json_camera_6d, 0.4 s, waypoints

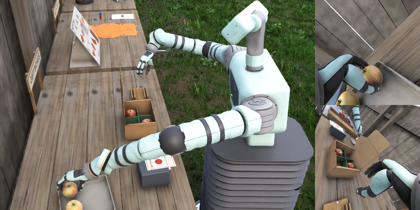R -69 -161 1711, -16 91 37, -57 22 -79, 40, tips 13 13 104, 17 66 106, 3 66 105. L -325 311 1258, -31 78 55, 94 17 29, 52, tips 13 -8 105, 18 -73 106, 3 -72 105. Base. Camera 1008, 1 -83 -56
{"right": {"position": [-0.069, -0.161, 1.711], "rotation": [0.808, 0.338, -0.483, -0.567, 0.222, -0.793], "gripper": 0.040, "thumb": [0.013, 0.013, 0.104], "index": [0.017, 0.066, 0.106], "middle": [0.003, 0.066, 0.105]}, "left": {"position": [-0.325, 0.311, 1.258], "rotation": [-0.135, -0.604, 0.785, 0.942, 0.168, 0.292], "gripper": 0.052, "thumb": [0.013, -0.008, 0.105], "index": [0.018, -0.073, 0.106], "middle": [0.003, -0.072, 0.105]}, "base": [0.000, 0.000, 0.000]}

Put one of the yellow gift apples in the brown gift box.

{"right": {"position": [-0.069, -0.161, 1.711], "rotation": [0.806, 0.338, -0.486, -0.570, 0.221, -0.791], "gripper": 0.040, "thumb": [0.013, 0.013, 0.105], "index": [0.017, 0.066, 0.106], "middle": [0.003, 0.066, 0.105]}, "left": {"position": [-0.324, 0.305, 1.255], "rotation": [-0.129, -0.605, 0.786, 0.943, 0.170, 0.285], "gripper": 0.038, "thumb": [0.014, -0.019, 0.105], "index": [0.018, -0.066, 0.106], "middle": [0.003, -0.067, 0.104]}, "base": [0.000, -0.001, 0.000]}
